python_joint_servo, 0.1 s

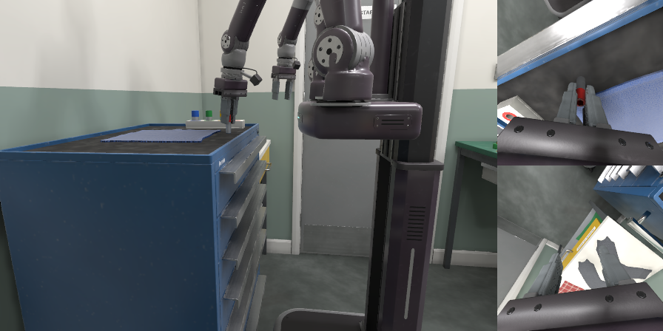R joints 58 -6 18 124 3 36 -15, 223 -432 1070, 10 -9 -99, 71 70 1, 60. L joints -36 8 30 105 0 27 0, 367 -32 1004, 14 -10 -99, 59 81 0, 15. Torso joints 737. Base. Camera 154 925 1071, 15 -97 -21, -99 -15 -1
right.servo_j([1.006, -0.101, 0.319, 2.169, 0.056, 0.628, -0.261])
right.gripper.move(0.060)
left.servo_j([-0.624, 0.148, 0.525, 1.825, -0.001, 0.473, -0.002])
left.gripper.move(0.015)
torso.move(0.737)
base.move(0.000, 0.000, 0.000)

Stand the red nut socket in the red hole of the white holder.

right.servo_j([1.007, -0.102, 0.319, 2.169, 0.057, 0.628, -0.262])
left.servo_j([-0.629, 0.119, 0.491, 1.821, 0.004, 0.541, -0.027])
left.gripper.move(0.000)
